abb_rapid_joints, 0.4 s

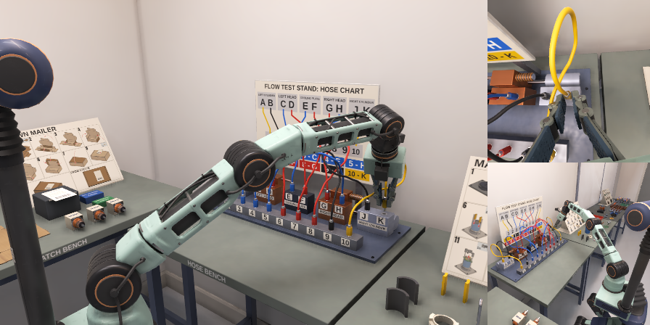R joints 32 51 8 36 15 74 -43, 722 -276 124, 45 15 -88, 25 -97 -3, 14. Torso joints 138. Base. Camera -340 -709 572, 71 64 -29, 66 -75 -4
MoveAbsJ [31.8,50.8,7.6,35.7,14.8,73.8,-43.5], vmax, fine, tool0;
g_MoveTo 14.5;
Set_torso [137.7];
Set_base [0.0,0.0,0.0];

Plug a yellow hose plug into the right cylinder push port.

MoveAbsJ [31.7,50.9,7.5,37.0,14.6,72.9,-43.6], vmax, fine, tool0;
g_MoveTo 0.0;
Set_base [0.0,-0.1,0.0];
